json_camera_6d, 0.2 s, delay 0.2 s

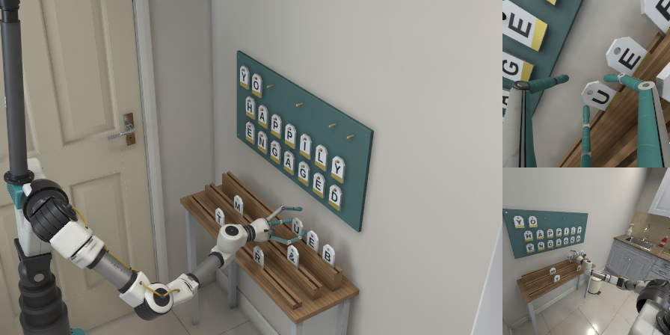R 169 194 2330, 84 -16 52, -12 88 46, 81, tips 0 -47 199, 41 23 199, -40 23 199. Base. Camera 1536, 1 -85 -52
{"arm": {"position": [0.169, 0.194, 2.330], "rotation": [0.536, 0.450, -0.714, -0.119, 0.878, 0.464], "gripper": 0.081, "thumb": [0.000, -0.047, 0.199], "index": [0.041, 0.023, 0.199], "middle": [-0.040, 0.023, 0.199]}, "base": [0.000, 0.000, 0.000]}

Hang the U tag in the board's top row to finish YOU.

{"arm": {"position": [0.169, 0.194, 2.330], "rotation": [0.536, 0.451, -0.714, -0.119, 0.878, 0.464], "gripper": 0.068, "thumb": [0.000, -0.038, 0.199], "index": [0.031, 0.018, 0.198], "middle": [-0.031, 0.018, 0.198]}, "base": [0.000, 0.000, 0.000]}
